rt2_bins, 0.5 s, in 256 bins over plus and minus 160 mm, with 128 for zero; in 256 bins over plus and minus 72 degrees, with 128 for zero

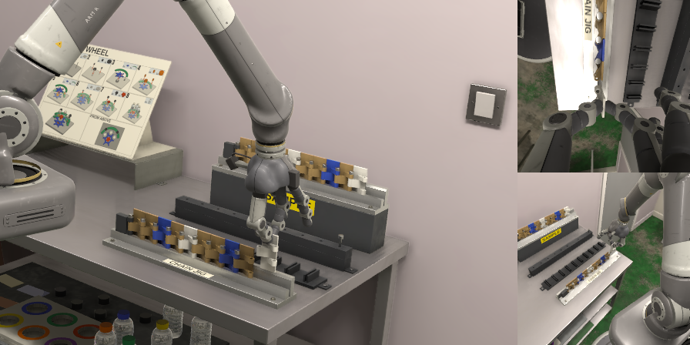R 552 -188 141, 14 3 -99, 96 23 15, 0, tips 0 -12 175, 30 94 176, 0 9 178, -30 96 176. Base. Camera -623 -1369 775, 66 69 -29, 74 -67 8

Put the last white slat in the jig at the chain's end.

0 128 129 108 128 128 128 255 128 128 128 128 128 128 128 128 128 128 128 128 128 128 128
